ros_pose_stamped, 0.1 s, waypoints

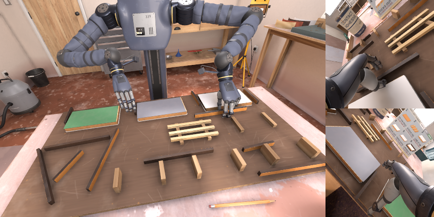R 468 -47 64, 3 -4 -100, 85 52 1, 96, tips 14 -27 114, 21 121 114, 4 122 116, -12 122 111, -28 117 92. L 490 394 33, -1 0 -100, -97 -25 1, 38, tips 15 -21 124, 24 -74 125, 6 -74 125, -10 -40 64, -21 -39 59. Base. Camera 1029 207 482, -77 -12 -63, -11 99 -6
right_pose: {position: {x: 0.4681, y: -0.0467, z: 0.0635}, orientation: {x: 0.488, y: 0.873, z: -0.009, w: 0.022}}
right_gripper: {position: 0.0960}
right_thumb: {thumb_x: 0.0140, thumb_y: -0.0272, thumb_z: 0.1139}
right_index: {index_x: 0.0214, index_y: 0.1209, index_z: 0.1145}
right_middle: {middle_x: 0.0037, middle_y: 0.1219, middle_z: 0.1156}
right_ring: {ring_x: -0.0125, ring_y: 0.1225, ring_z: 0.1114}
right_little: {little_x: -0.0283, little_y: 0.1174, little_z: 0.0920}
left_pose: {position: {x: 0.4898, y: 0.3936, z: 0.0326}, orientation: {x: 0.790, y: -0.613, z: -0.004, w: 0.005}}
left_gripper: {position: 0.0383}
left_thumb: {thumb_x: 0.0151, thumb_y: -0.0207, thumb_z: 0.1242}
left_index: {index_x: 0.0239, index_y: -0.0739, index_z: 0.1254}
left_middle: {middle_x: 0.0058, middle_y: -0.0740, middle_z: 0.1255}
left_ring: {ring_x: -0.0097, ring_y: -0.0401, ring_z: 0.0643}
left_little: {little_x: -0.0210, little_y: -0.0386, little_z: 0.0587}
base: {forward: 0.0000, left: 0.0000, turn_left: 0.000}

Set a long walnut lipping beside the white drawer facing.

right_pose: {position: {x: 0.4680, y: -0.0463, z: 0.0638}, orientation: {x: 0.484, y: 0.875, z: -0.005, w: 0.020}}
right_thumb: {thumb_x: 0.0144, thumb_y: -0.0281, thumb_z: 0.1139}
right_index: {index_x: 0.0213, index_y: 0.1194, index_z: 0.1153}
right_middle: {middle_x: 0.0037, middle_y: 0.1211, middle_z: 0.1155}
right_ring: {ring_x: -0.0123, ring_y: 0.1216, ring_z: 0.1121}
right_little: {little_x: -0.0287, little_y: 0.1179, little_z: 0.0914}
left_pose: {position: {x: 0.4920, y: 0.3943, z: 0.0379}, orientation: {x: 0.785, y: -0.610, z: -0.065, w: 0.085}}
left_gripper: {position: 0.0443}
left_thumb: {thumb_x: 0.0153, thumb_y: -0.0141, thumb_z: 0.1245}
left_index: {index_x: 0.0238, index_y: -0.0736, index_z: 0.1254}
left_middle: {middle_x: 0.0058, middle_y: -0.0741, middle_z: 0.1255}
left_ring: {ring_x: -0.0097, ring_y: -0.0401, ring_z: 0.0657}
left_little: {little_x: -0.0208, little_y: -0.0380, little_z: 0.0579}
